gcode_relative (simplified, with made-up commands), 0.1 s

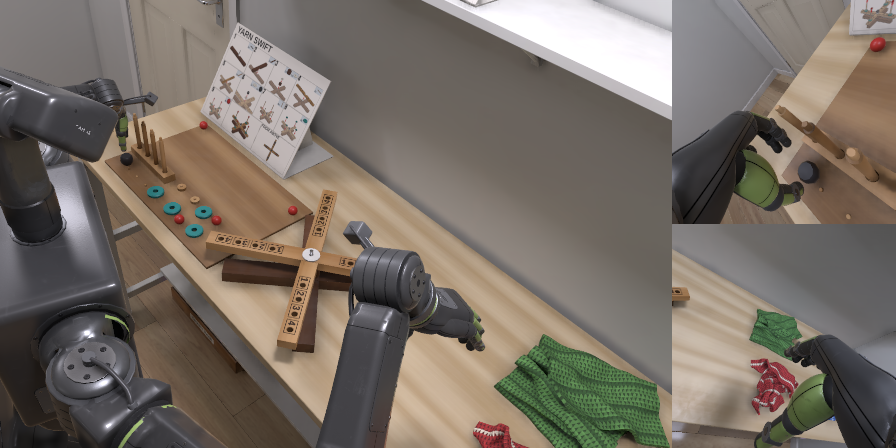R 458 -314 367, 0 0 -100, 100 0 0, 96, tips 15 -12 123, 21 106 124, 4 106 125, -13 107 122, -28 104 102. L 225 721 86, -1 0 -100, -16 -99 0, 46, tips 15 -17 125, 24 -77 126, 7 -78 125, -10 -40 66, -21 -39 60. Base. Camera 74 -659 1023, 39 63 -67, 89 -45 9

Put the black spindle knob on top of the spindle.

G4 P0
